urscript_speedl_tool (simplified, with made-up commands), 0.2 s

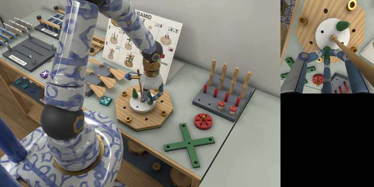R -16 783 719, -6 100 5, 59 0 80, 10, tips 0 -14 146, 12 7 146, -10 5 146. Base. Camera 879, -6 72 69, 100 8 0

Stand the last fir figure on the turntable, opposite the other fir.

speedl(in_tool([-0.008, -0.005, 0.040, 0.00, 0.00, 0.00]), a=5)
rq_move(255)
set_thumb([0.000, 0.000, 0.000])
set_index([0.000, 0.000, 0.000])
set_middle([0.000, 0.000, 0.000])
set_base([0.000, 0.000, 0.00])
